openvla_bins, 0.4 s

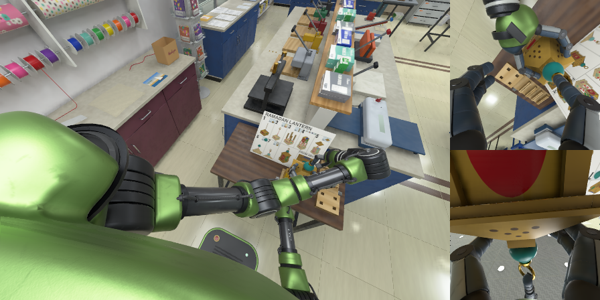R 413 104 802, 43 -65 63, -90 -36 24, 76, tips 0 -48 145, 12 47 146, -12 43 146. L 421 106 683, 0 55 83, -20 -82 54, 95, tips 0 55 146, 12 -57 147, -12 -57 147. Base. Camera 934, 0 -55 -83

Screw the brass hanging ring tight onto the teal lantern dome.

128 128 128 128 128 128 150 128 128 128 128 128 128 128 128 128 139 112 139 128 127 127 198 128 129 127 128 128 128 128 128 128 128 128 128
